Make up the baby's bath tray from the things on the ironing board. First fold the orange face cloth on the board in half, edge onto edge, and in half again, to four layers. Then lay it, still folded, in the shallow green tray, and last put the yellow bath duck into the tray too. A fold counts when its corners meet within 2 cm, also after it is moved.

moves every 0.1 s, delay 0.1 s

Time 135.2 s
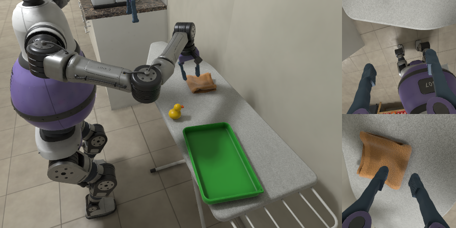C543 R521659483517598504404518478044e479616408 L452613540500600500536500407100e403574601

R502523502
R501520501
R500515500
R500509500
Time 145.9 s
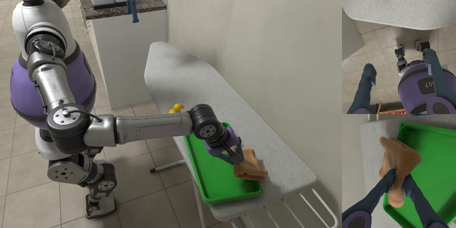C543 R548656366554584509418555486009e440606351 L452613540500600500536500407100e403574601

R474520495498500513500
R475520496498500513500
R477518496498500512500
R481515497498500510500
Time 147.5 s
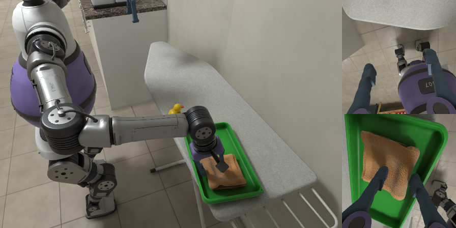C543 R531663362526597504405526483044e437605349 L452613540500600500536500407100e403574601

R509474515499500506500
R517482523499501508500e534508522
R522490528498501508500
R520494526498500507500
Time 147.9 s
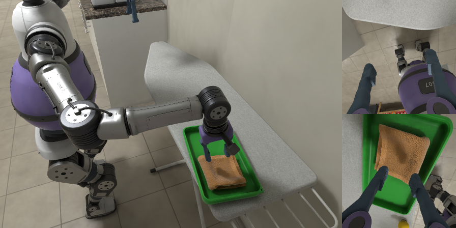C543 R536654370516599503403516483044e446607355 L452613539500600500536500407100e403574601

R515497520499500505500
R508498510499500502500
hold
hold
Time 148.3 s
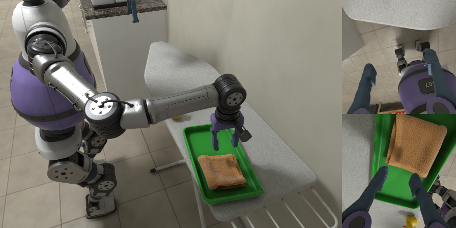C543 R541652377510600501402510483044e457609365 L452613540500600500536500407100e403574601

hold
hold
R500500501
R505504502500500502463
R513512505500500504500
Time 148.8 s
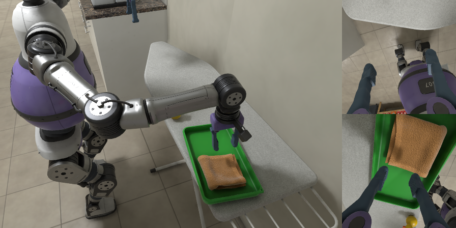C543 R542652377510600501402510483044e457609365 L452613540500600500536500407100e403574601

R518518508500500505500
R520520509499500506500
R516522507499500505500
R510525505
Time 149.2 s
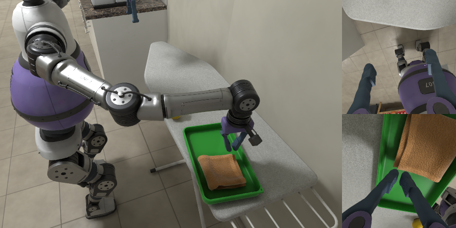C543 R549660380501600501402501483005e467610377 L452613539500600500536500407100e403574601

R504524502
R501518500
R501511500
hold
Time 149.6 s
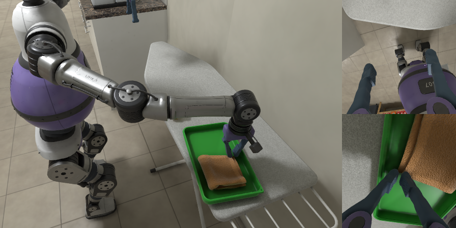C543 R551669381500600500402500483005e471613384 L452613540500600500536500407100e403574601

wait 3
R500502500
hold
hold
R500503500
hold
R500502500
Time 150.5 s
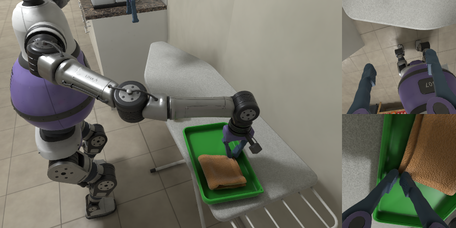C543 R551670381500600500402501483005e471613384 L452613540500600500536500407100e403574601

R500502500500500501500
hold
hold
R500494500
R500486500
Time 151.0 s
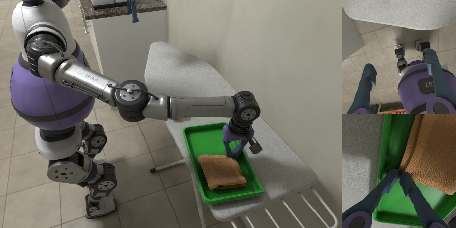C543 R551670381500600500401500483005e471613385 L452613540500600500536500407100e403574601

R498478502500500499500
R495472505501500498500
R490473512501500497500
R486477517501500496500
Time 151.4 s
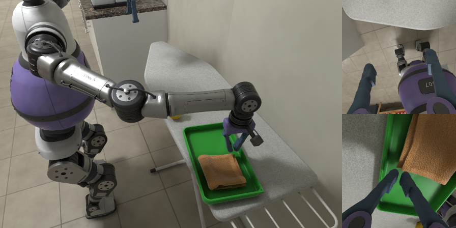C543 R550661382501600500402501483005e469610380 L452613540500600500536500407100e403574601

R487482517501500496500
R489486513
R494493508501500499500
hold
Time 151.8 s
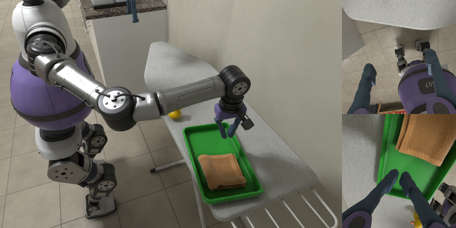C543 R544652389507600501402507483005e463609372 L452613540500600500536500407100e403574601

R500500500
hold
R499500501500500500540
R491500509500500501540
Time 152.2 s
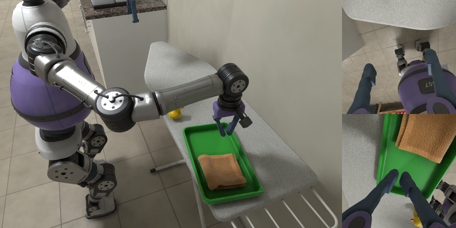C543 R544652390507600502402507483005e463609371 L452613540500600500536500407100e403574601

R481499519499499501540
R473498529499499501540
R467498536500500502540
R463499540500500503534
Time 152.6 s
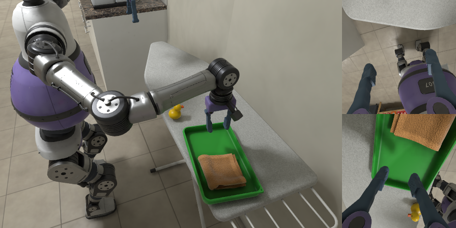C543 R537651398506600501402506482046e460610367 L452613540500600500536500407100e403574601

R461499542500499503500
R460498543500499503500
R460498542
R463498538500500502500
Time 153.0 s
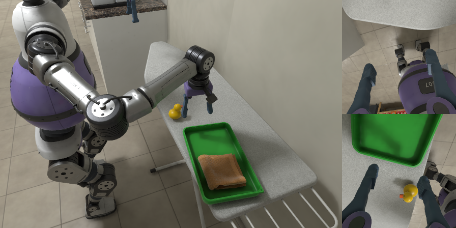C543 R519651416503600500402503481080e458611365 L452613540500600500536500407100e403574601

R467499534500499503500
R475499528
R482499521500500502500
R490499511
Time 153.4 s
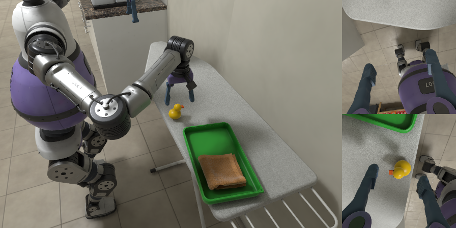C543 R505650431501600500402501480080e459612367 L452613540500600500536500407100e404574601

hold
hold
hold
R500503500501483500500
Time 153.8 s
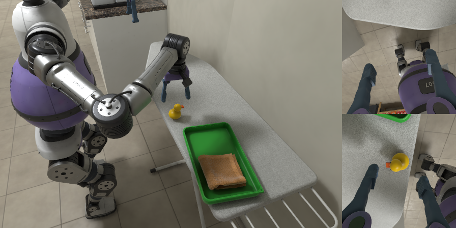C543 R503650433500600499402500480080e460612368 L452613540500600500536500407100e403574601

R500506499501467500500
R500507498500462500500
R500506498500462500500
R499506499500462500500
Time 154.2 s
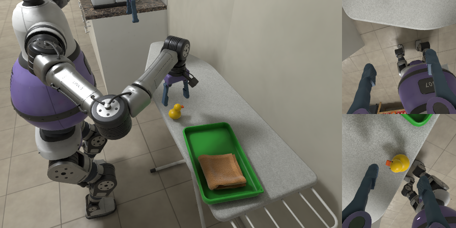C543 R503652433500600500417500444080e459613367 L452613540500600500536500407100e403574601

R499506499500462500500
R500507499500462500500
R500508498501464500500
R500512498501476500500
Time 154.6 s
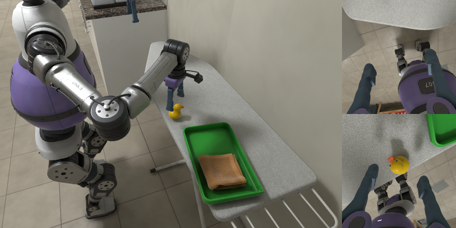C543 R502655433500600500462500408080e459613367 L452613540500600500536500407100e403574601

R500517499500488500500
R500524500e498501498
R500529501e498504499
R500526500
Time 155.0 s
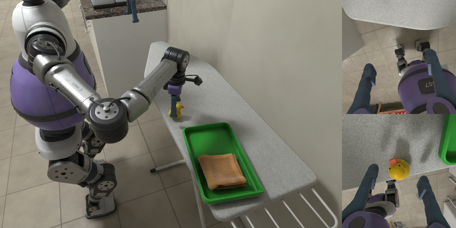C543 R502662432499600501485500401080e458614366 L452613540500600500536500407100e403574601

R500520500
R500510501
hold
R500500500
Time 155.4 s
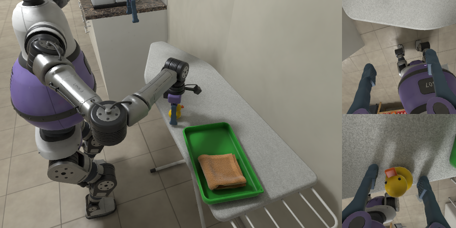C543 R502671432499600501485501401080e457617366 L452613540500600500536500407100e403573601

hold
R500500499500500500461
R500500500
hold
hold
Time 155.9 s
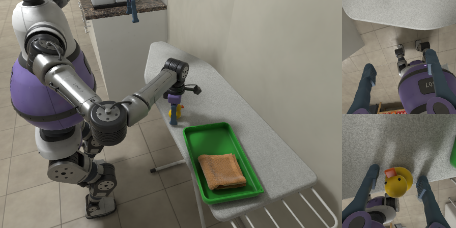C543 R502671432499600501485501401068e457617366 L452613540500600500536500407100e403573601

hold
hold
R500500500500500500494
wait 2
R500487500
R501474499
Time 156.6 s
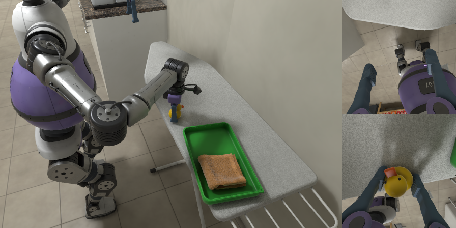C543 R502671432499600501485500401046e457617366 L452613540500600500536500407100e403573601

R505464494499500499500
R510462488499501499500
R521474477500503500500
R530490467500505501500
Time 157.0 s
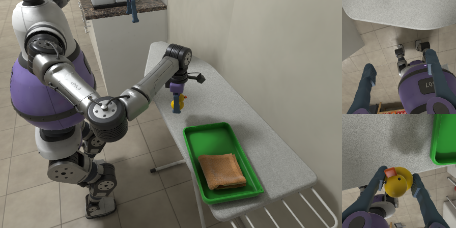C543 R506655428501600500484500401046e457613365 L452613540500600500536500407100e403573601

R535498461500506500500
R536499461500506499500
R536499462499505499500
R535502462499505499500
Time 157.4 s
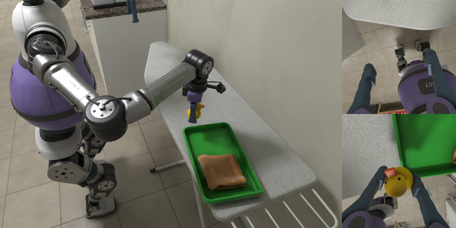C543 R521654412500600501475501403046e457611365 L452613540500600500536500407100e403573601

R533509464499505499500
R529517469500505499500
R518527481
R507533493
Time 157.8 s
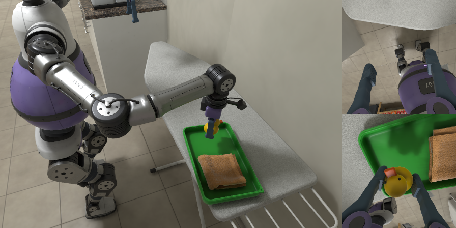C543 R534659397500600501468501405046e460612368 L452613540500600500536500407100e403573601

R502529499
R501519500
R500509501
hold
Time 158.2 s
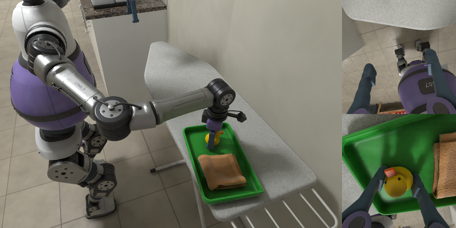C543 R535670396500600500468501405046e460615369 L452613540500600500536500407100e403573601

R500500500
R500500500
R500500500500500500522
hold
R500500500
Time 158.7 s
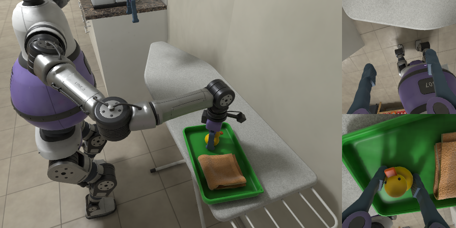C543 R535670396500600500468501405051e460615369 L452613540500600500536500407100e403573601

hold
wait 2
R500498500
R500485500
R499471500
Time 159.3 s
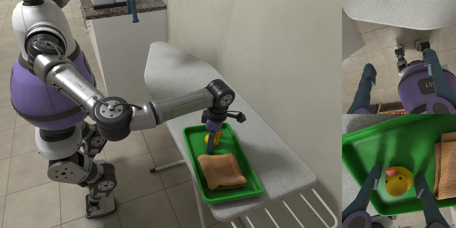C543 R535670396500600500468500405068e460615369 L452613540500600500536500407100e403573601

R496460501
R491455502
R483456504
R476461504
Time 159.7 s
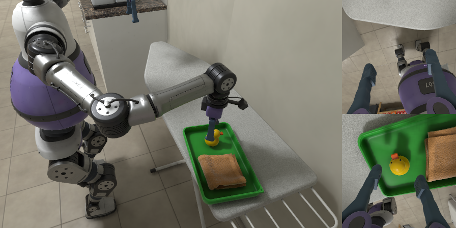C543 R533654397501600500468501405068e459611367 L452613540500600500536500407100e404573601

R476470504
R481479504
R490489502
hold
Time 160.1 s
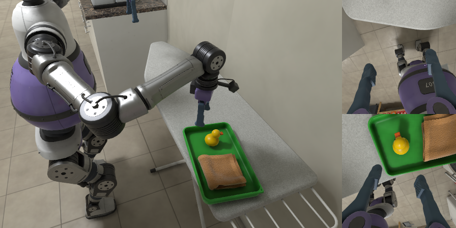C543 R524640399501600500468501405068e455607362 L452613540500600500536500407100e404573601

hold
hold
hold
hold
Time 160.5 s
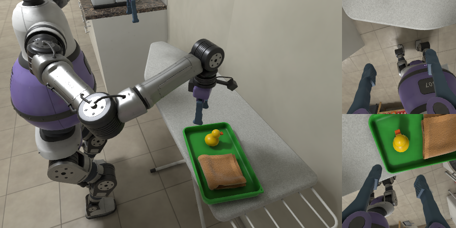C543 R523639399501600500468501405068e455607362 L452613540500600500536500407100e404573601

hold
hold
hold
hold
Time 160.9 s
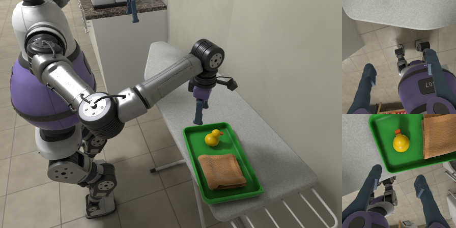C543 R523639399500600500468500405068e455607362 L452613540500600500536500407100e403573601

hold
hold
hold
hold
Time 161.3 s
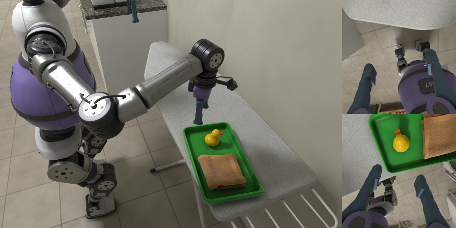C543 R523639399500600500468500405068e455607362 L452613540500600500536500407100e403573601

done
